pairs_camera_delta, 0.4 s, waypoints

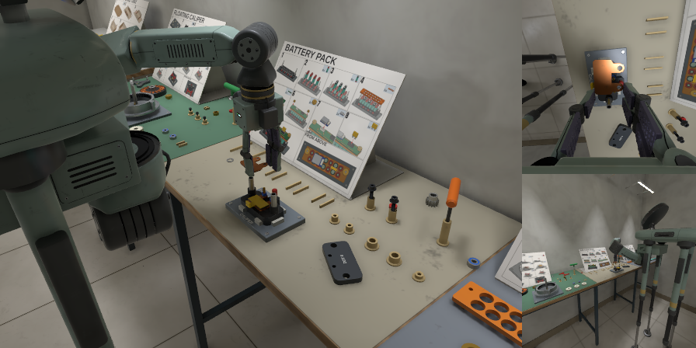R 1 -22 886, 5 85 52, 86 -30 41, 45. Base. Camera 572, -5 -85 -52

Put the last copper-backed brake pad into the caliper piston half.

position x=+17 y=+49 z=-5 rotation rx=-0.3 ry=-4.2 rz=-3.2 grip=-9 | base forward=+0 left=+0 turn_left=+0.0
